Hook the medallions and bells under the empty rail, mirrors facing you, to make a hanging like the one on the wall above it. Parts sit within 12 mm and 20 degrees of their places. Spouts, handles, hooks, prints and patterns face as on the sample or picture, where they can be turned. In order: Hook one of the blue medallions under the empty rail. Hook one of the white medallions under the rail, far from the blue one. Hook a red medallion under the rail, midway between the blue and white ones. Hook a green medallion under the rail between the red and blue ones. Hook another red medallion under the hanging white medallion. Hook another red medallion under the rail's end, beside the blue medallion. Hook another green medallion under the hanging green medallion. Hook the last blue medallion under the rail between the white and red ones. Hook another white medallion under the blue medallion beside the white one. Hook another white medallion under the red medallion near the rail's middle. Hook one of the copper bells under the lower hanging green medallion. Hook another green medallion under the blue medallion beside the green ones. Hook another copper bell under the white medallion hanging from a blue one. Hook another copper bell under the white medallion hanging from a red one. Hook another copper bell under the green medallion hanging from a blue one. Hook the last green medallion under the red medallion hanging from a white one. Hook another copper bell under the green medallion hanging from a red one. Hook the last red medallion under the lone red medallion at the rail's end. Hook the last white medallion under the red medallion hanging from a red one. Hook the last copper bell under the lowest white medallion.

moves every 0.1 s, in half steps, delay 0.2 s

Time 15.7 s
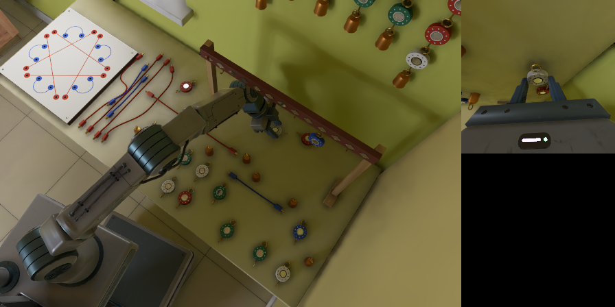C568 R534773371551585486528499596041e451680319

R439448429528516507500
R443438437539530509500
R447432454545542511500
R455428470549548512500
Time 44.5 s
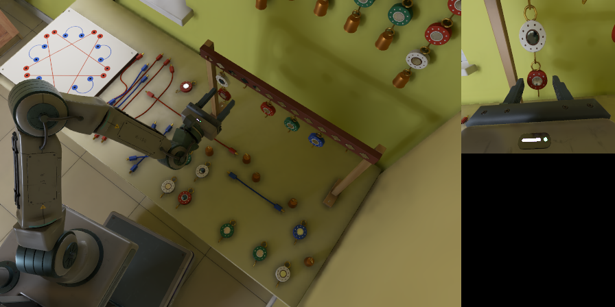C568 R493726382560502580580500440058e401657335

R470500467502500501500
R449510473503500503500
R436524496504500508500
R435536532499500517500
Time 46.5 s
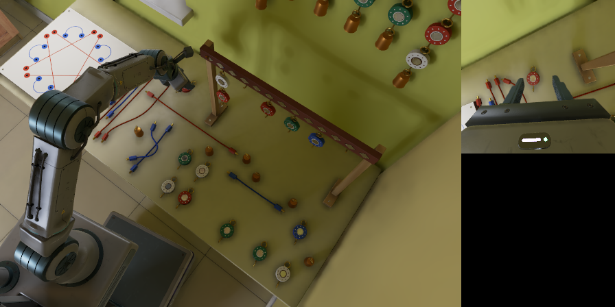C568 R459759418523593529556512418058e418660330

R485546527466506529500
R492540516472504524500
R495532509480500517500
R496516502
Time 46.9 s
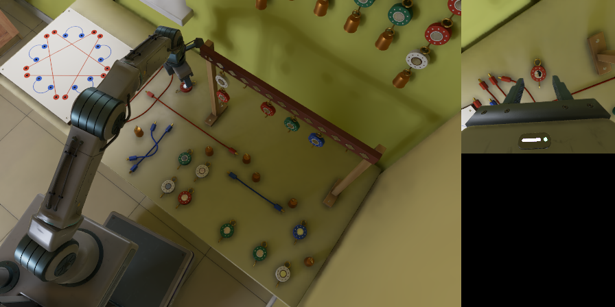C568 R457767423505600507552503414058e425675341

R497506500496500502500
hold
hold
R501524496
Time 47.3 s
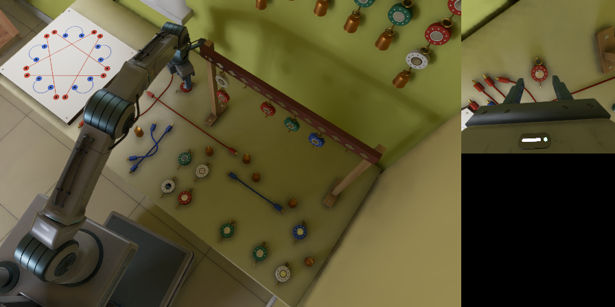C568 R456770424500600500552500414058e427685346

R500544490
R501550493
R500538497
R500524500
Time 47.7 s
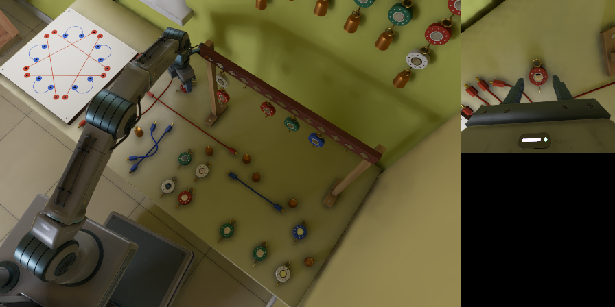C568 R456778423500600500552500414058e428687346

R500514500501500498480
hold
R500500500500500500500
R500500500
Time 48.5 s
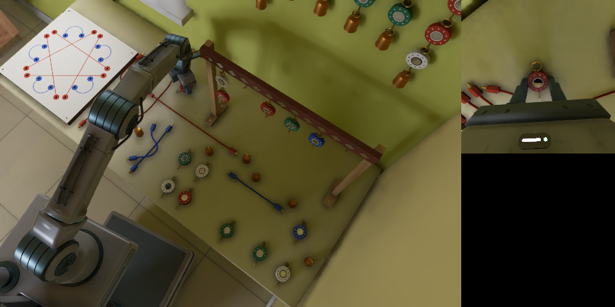C568 R456780423500600500552500414041e428688347

R482440446503500497500
R487430424509500489500
R500432412514500480500
R515434406519502474500
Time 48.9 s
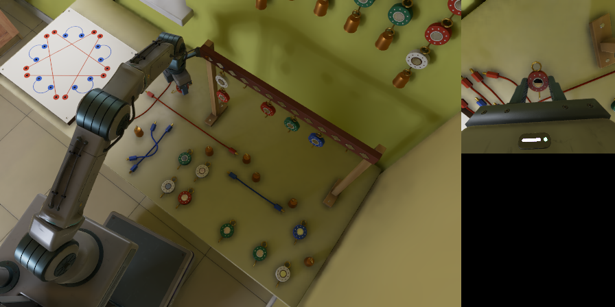C568 R454769413504600504552501414041e425671337

R527438405522502474500
R536444403523500472500
R544448404523498472500
R551450407523496472500
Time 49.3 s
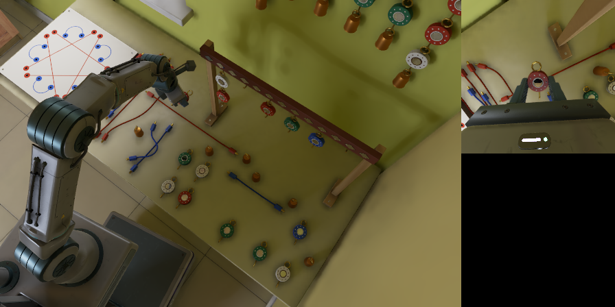C568 R459755393524595520552505414041e415648316

R557452409523496472500
R561452410525496474500
R564452413526496475500
R572452417525494476500
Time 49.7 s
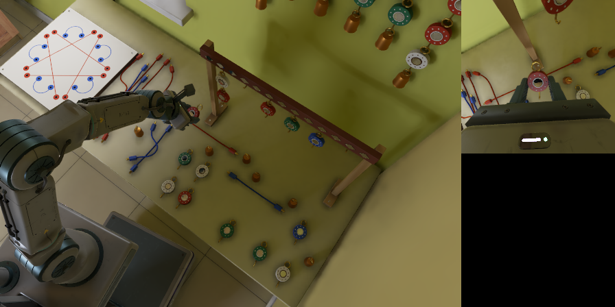C568 R471745373541583537555510417041e406638299

R574454421525492476500
R578454422524492478500
R578454425524490478500
R581452427522490479500
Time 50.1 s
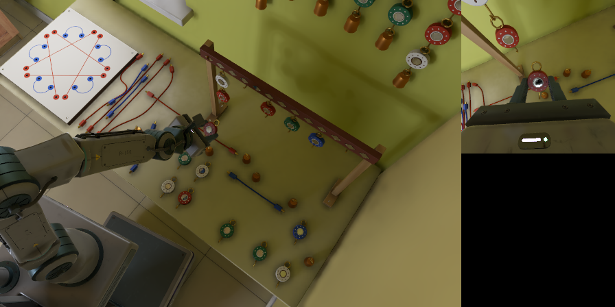C568 R487735356552567554562514423041e406635286

R583454428521490481500
R586454431521490481500
R589452436519490480500
R591454438515492482500
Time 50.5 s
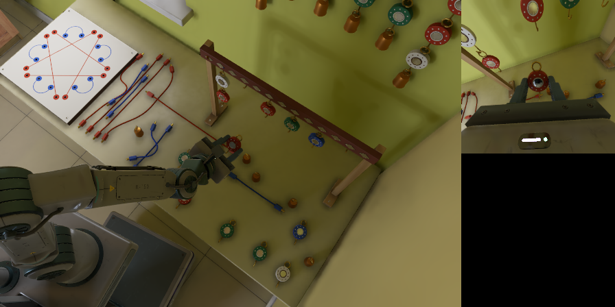C568 R505725340555549567570516430041e412636280

R592454439513492482500
R595454441507492485500
R597456445502494488500
R599456450498496490500
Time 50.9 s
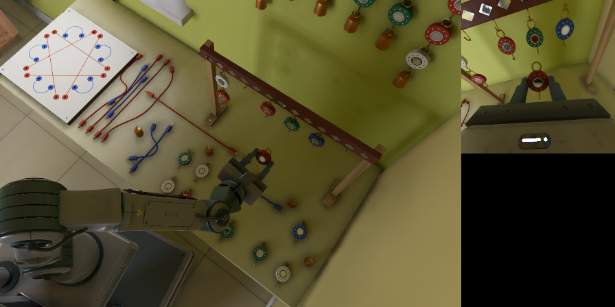C568 R525715327556536575576513437041e423640277

R600456455495498491500
R604460459495498491500
R604464469495498491500
R587476486494498492500
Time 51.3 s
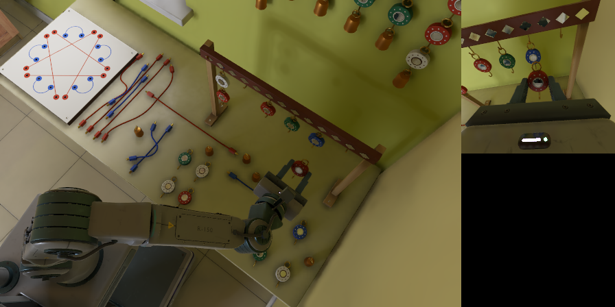C568 R546705317556535575579506439041e435646275

R561486504495498493500
R531494510
R510498503500500497500
R500498500
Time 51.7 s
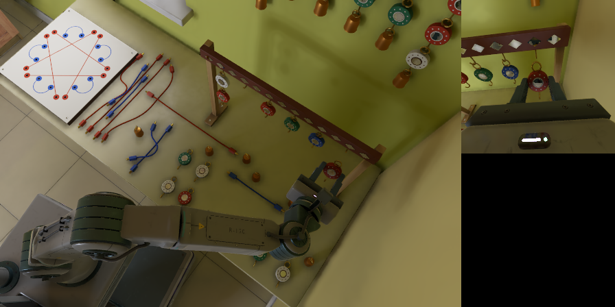C568 R560702317556535575580501440041e444653276

hold
R500500503
R505498512497500503500
R511496522493500505500
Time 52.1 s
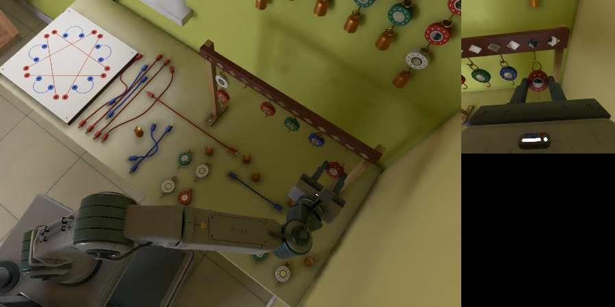C568 R560702317556535575580500440041e444653276

R515498526
R515502523
R515506520509500492500
R513510521520500485500
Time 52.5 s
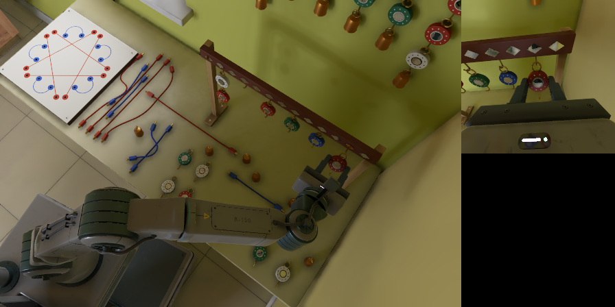C568 R563702321555538574580500440041e446655279

R513514516525502482500
R511516512527500480500
R508512512528500479500e528526476
R508510506527500480517
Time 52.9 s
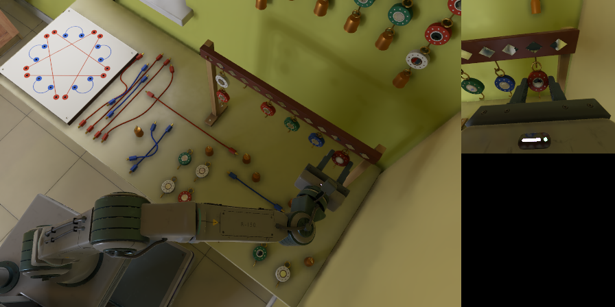C568 R566705325559519579580500440041e451659276

R505506504516500487500
hold
hold
R495500496
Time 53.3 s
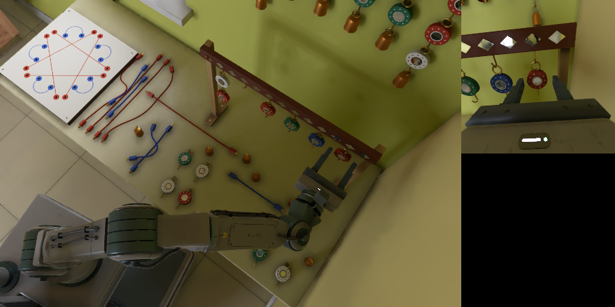C568 R567706327560503580580500440058e455663273

R485500480
R471500463499500502500
R458510447492500506500
R449520439483500512500
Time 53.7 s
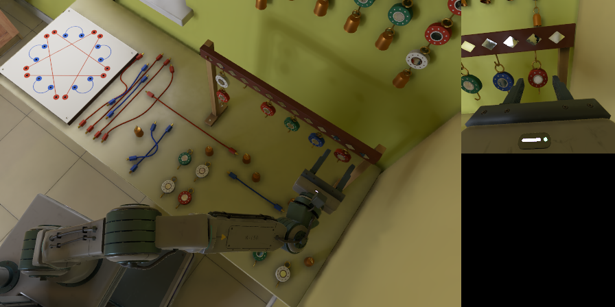C568 R564706322560504580580500440058e452661272

R446534437472500518500
R443546440464498522500
R447554445461498525500
R448558447460498526500
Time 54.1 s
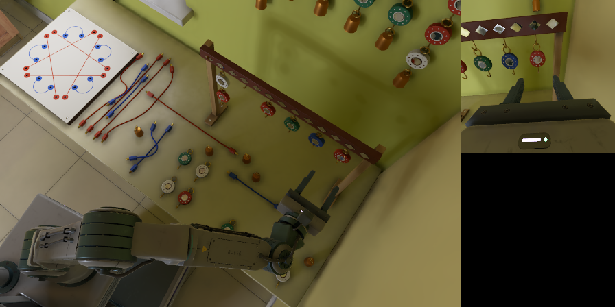C568 R553713309558525577580498440058e444652270

R450558448460498526500
R453560450458496525500
R454562452461496525500
R455564455461496525500
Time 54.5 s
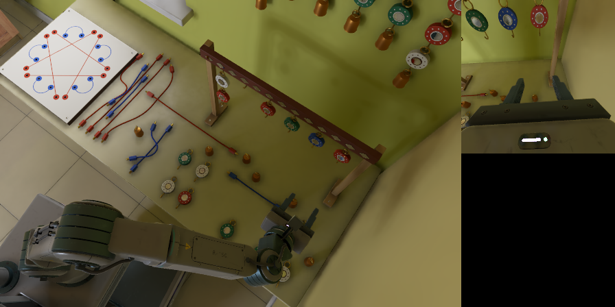C568 R542726298550557566582495442058e438648272

R456564456460496526500
R458564457460496526500
R458566457460496526500
R458568457461494528500
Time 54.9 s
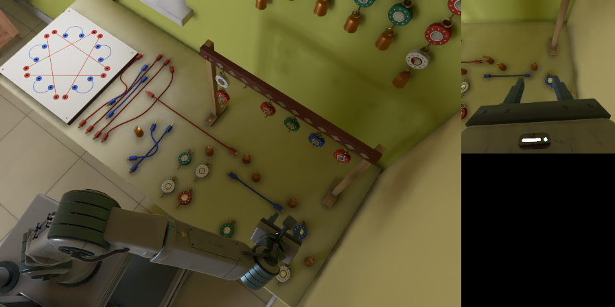C568 R533739288535581547584495446058e438648277

R459570461461494528500
R463572464461496528500
R466576466461496528500
R469578469463496526500e539550563
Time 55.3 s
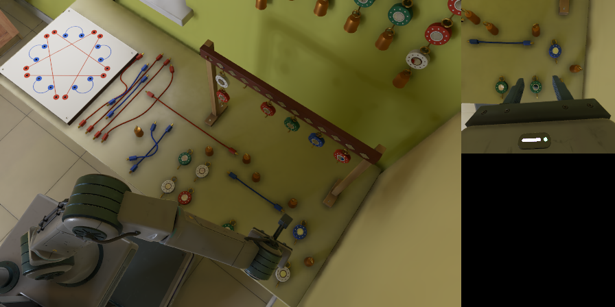C568 R524754279516596522587497450058e442652285

R477570478472496521500e534552565
R486554489481498513500e528546554
R494528495e516528531
R498510499
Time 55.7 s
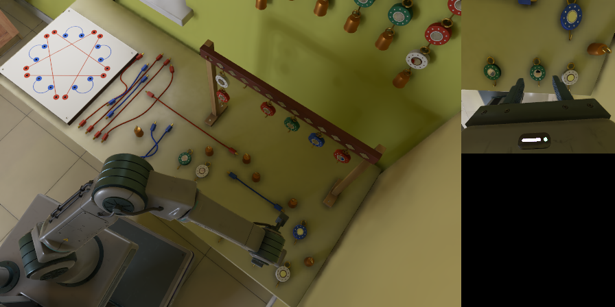C568 R519769274501600501588500453058e449662298

R500500500500500500500
R500500500
R500504500
R500524500
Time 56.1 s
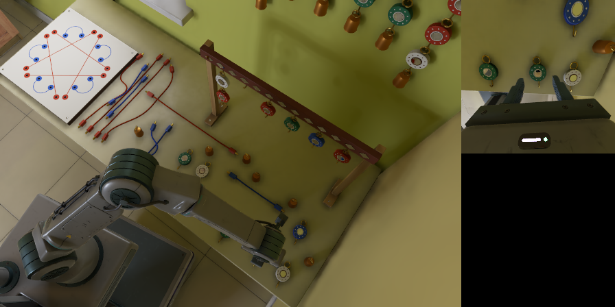C568 R519770274500600500588500453058e450664299

R500546500
R500550500
R499540502
R500524500500500500500
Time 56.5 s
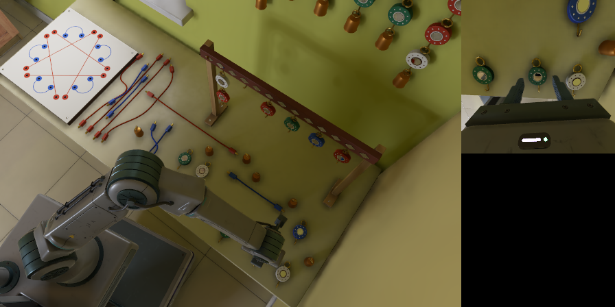C568 R519778274500600500588500453058e453667300

R500514500500500500480
hold
hold
hold
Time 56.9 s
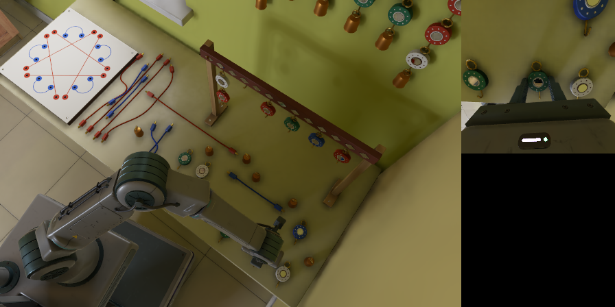C568 R519782274500600500588500453041e454669300

R500498500500500500496
R500488500
R500470503501500498500
R501442514508500494500
R500420528516502490500
R502408548525504482500
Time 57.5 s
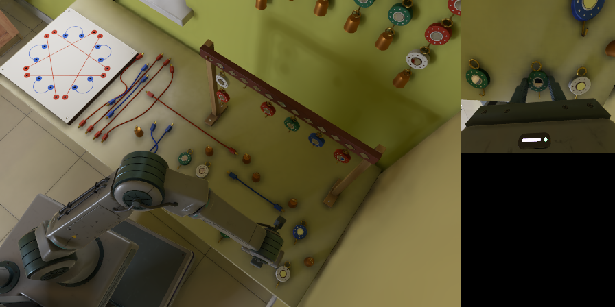C568 R519777275501600501588499453041e451665299

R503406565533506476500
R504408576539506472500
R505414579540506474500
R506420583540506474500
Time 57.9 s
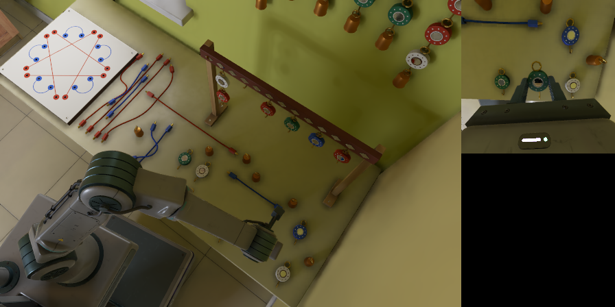C568 R520758286516596521586496449041e438651292

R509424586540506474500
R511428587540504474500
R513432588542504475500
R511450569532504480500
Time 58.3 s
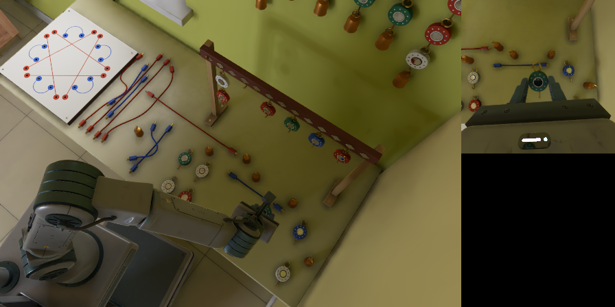C568 R521740304535581547583496445037e427643285

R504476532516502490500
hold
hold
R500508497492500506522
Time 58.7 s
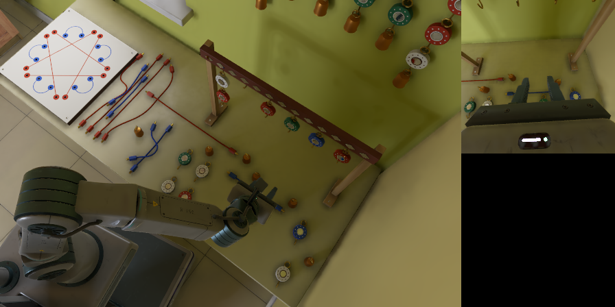C568 R522732316545567559582497442037e425641283

R498518493484500513500
R496534489475502521500
R496546483467502527500
R496554483463502529500
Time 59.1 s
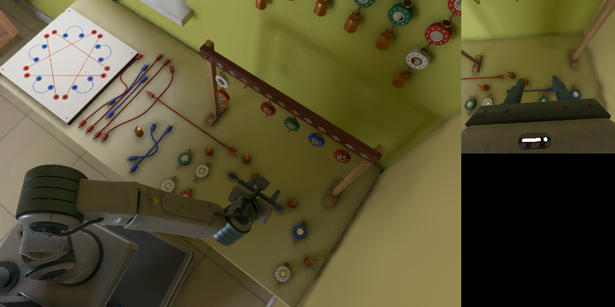C568 R522735315540574554582497443059e426643286

R495560481463504529500
R494564479463504529500
R494570479463504529500
R495582481463502529500
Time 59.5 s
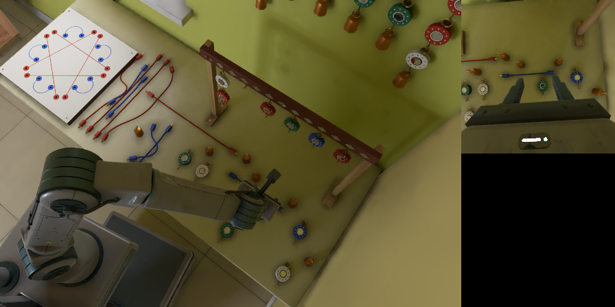C568 R521747311523592531581499441059e433649298

R496588483464502527500
R496580489472502521500e542572566
R497562495484502513500e528558551
R497534497493500505500
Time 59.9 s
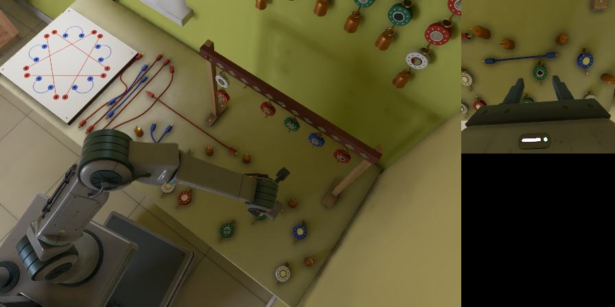C568 R520764307504600505580500440059e443664312

hold
hold
R500500500
R501504498
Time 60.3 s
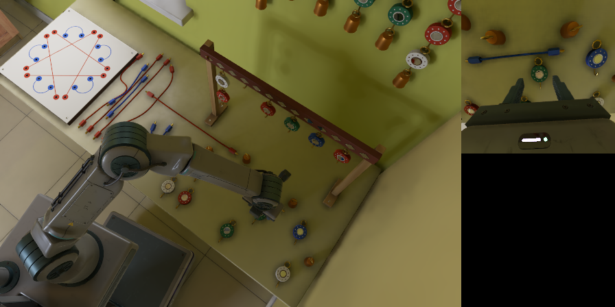C568 R520770306500600500580500439059e444668315

R501524496
R502544494
R501548496
R501538498
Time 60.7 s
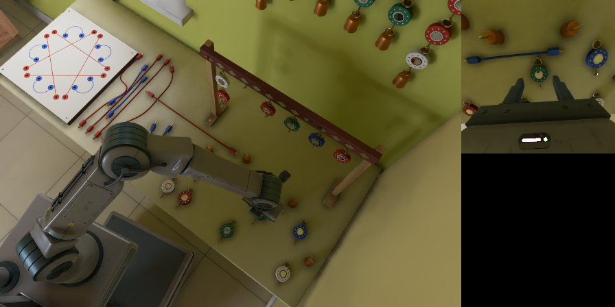C568 R520774306500600500580500439059e446670315

R500524500
R500514500500500500479
hold
hold
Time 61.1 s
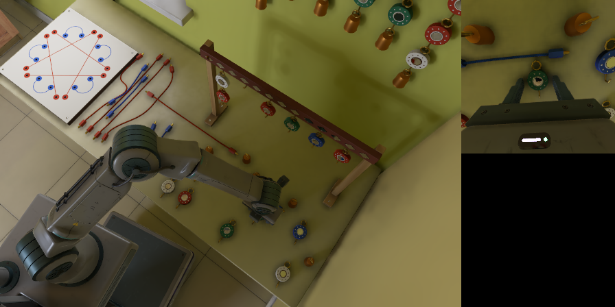C568 R520781305500600500580500440059e449673316

hold
R500498500
R500486500500500500496
R502470501501500498500
R499442507508500494500
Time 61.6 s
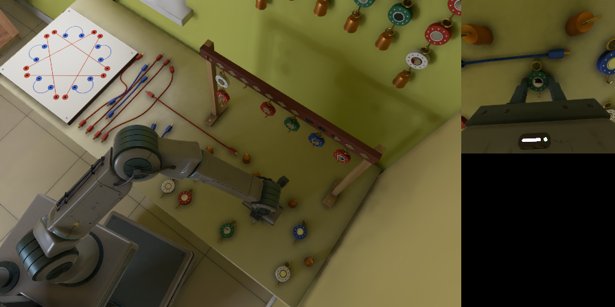C568 R520781305500600500580500440041e448672316

R500418513517500488500
R499404520527500480500
R501406527533500476500
R502410533536500473500
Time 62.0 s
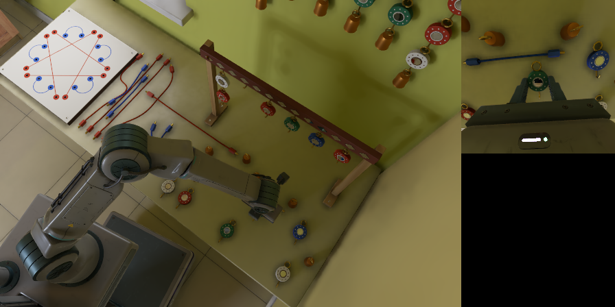C568 R520767307507599509580500440041e441661310

R505414535537500471500
R505420538539500472500
R506424539539500472500
R508430540540500471500
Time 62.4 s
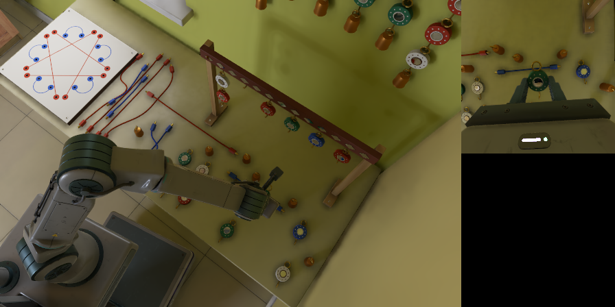C568 R521748314526590534580500440041e430647297

R508432543538498469500
R511436546537498471500
R516440550539500472500
R521448553539500472500
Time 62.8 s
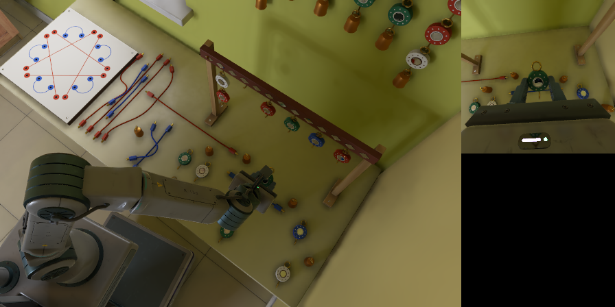C568 R522733323543569558580500440041e425642287

R527456556537500471500
R529474553528502476500
R527490543518502484500
R517496527509500492500
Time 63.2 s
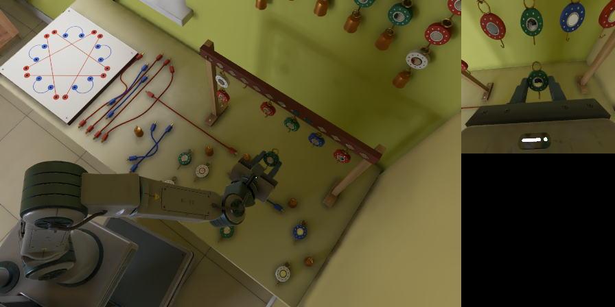C568 R527723335554542573580500440041e428643287

hold
hold
hold
R509498508497500503500
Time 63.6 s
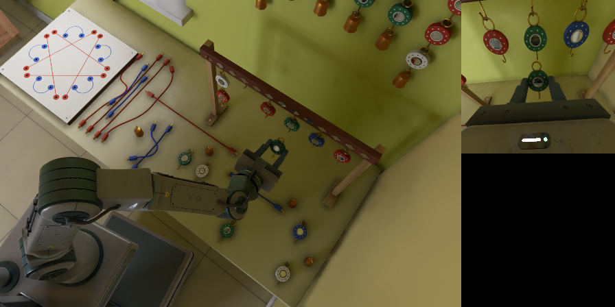C568 R530722340556535575580500440041e430645289

R519496518493500505500
R519498524
R516502521
R515506520509500495500
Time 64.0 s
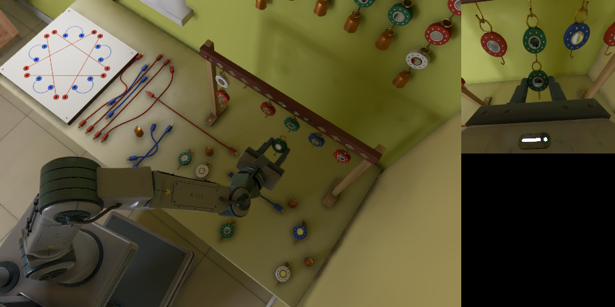C568 R532722342555538574580500440041e431646290

R515510520519500487500
R513514519525500482500
R511514515528500479500
R510512510528500476500
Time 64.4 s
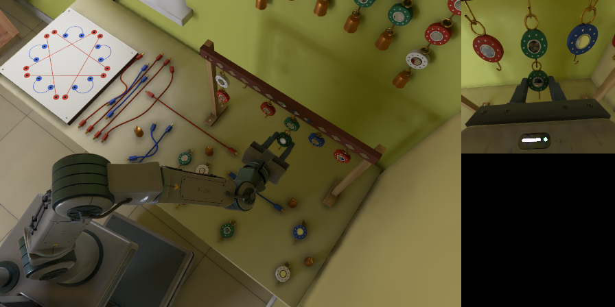C568 R535723346557531576580500440041e435649292

R509510508525500479517
R505506504516500487500
hold
hold
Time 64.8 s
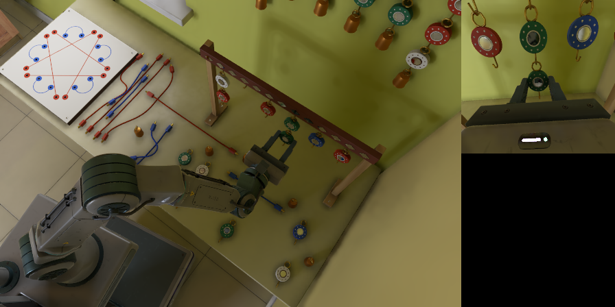C568 R537726349560505580580500440055e445658294

R497500497
R486500483
R473500464499500502500
R471504445492496506500
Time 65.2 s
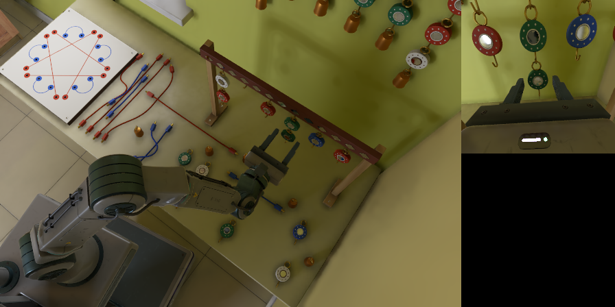C568 R537726348560503580580499440058e445657294

R477512437484492513500
R491520433475486518500
R501528436467482524500
R511532436464482527500
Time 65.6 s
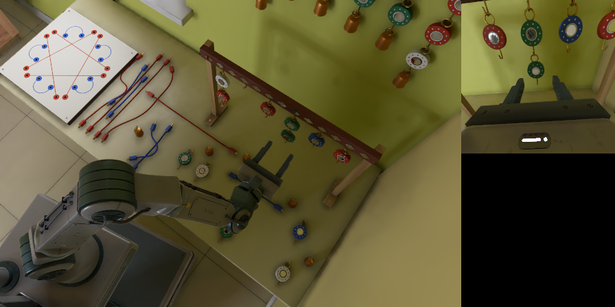C568 R531728336556513582583500444058e442653288

R516534440464484527500
R517536442464486527500
R522538443461488528500
R522540443461492528500
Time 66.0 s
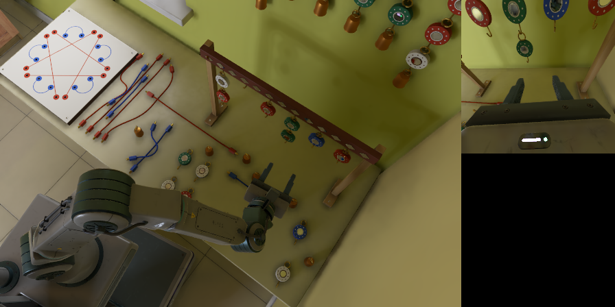C568 R534734325542541581588503453058e443653286

R525542445460494526500
R528544445458496525500
R526546446458498525500
R527548449458498522500
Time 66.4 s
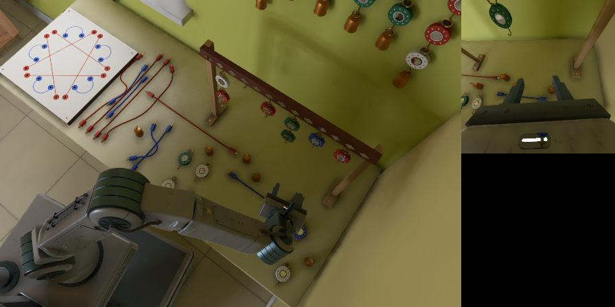C568 R539742312526569568590508458058e449659288

R528548451456500518500
R527550455456500515500
R524552458454500514500
R523556459454498514500
